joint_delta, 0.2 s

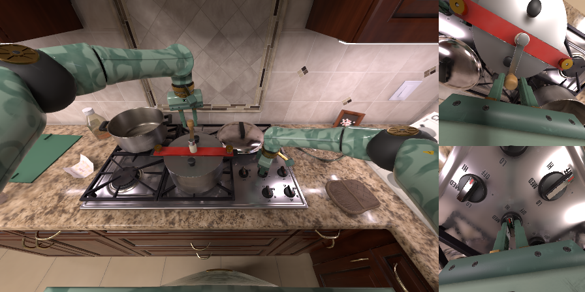R joints 83 28 -113 73 110 -72 7, 513 -201 35, 0 0 -100, -86 51 0, 13. L joints 108 12 -115 59 144 -96 82, 571 114 263, 0 -1 -100, -21 98 -1, 31. Torso joints 467. Base. Head 0 45. Camera 111 1 597, 71 0 -71, 0 -100 0

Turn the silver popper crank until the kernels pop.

R501502501497503498498487 L522545480561495523680499 B500500500
